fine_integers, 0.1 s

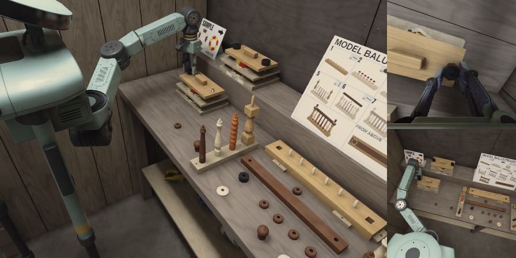R 770 303 118, 0 0 -100, -28 96 0, 32. Base. Camera 113 -821 763, 41 68 -61, 86 -51 0
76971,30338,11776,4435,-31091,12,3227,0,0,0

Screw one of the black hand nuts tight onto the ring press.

76970,30337,11791,4435,-31091,12,4447,-24,-20,1
